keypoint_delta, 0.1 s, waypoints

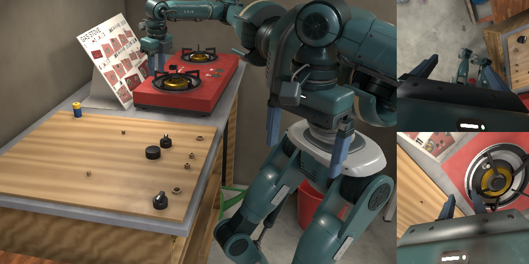R -145 431 1224, -7 100 6, 60 -1 80, 38. L 168 317 507, 0 100 0, -64 0 77, 110. Base. Camera 586, 0 48 88, 100 0 0

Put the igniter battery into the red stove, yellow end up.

R473502486497500500495501501 L500500500501500500500500500 B500500500
